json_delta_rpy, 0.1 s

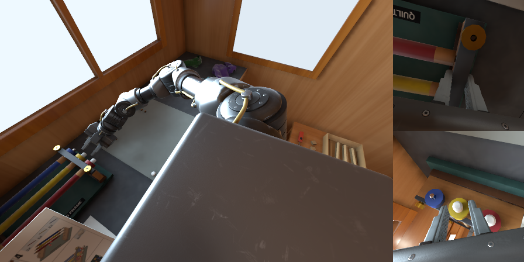R 667 -172 107, 44 68 -59, -82 2 -58, 34. L 668 234 103, 0 1 -100, 5 100 1, 22. Base. Head -64 53. Camera 83 -67 705, 26 -55 -80, -90 -44 0

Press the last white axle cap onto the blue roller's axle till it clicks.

{"right": {"position": {"x": -11.5, "y": -5.3, "z": 3.5}, "rotation": {"roll": -2.2, "pitch": -2.4, "yaw": 1.8}}, "left": {"grip": 0.00}}
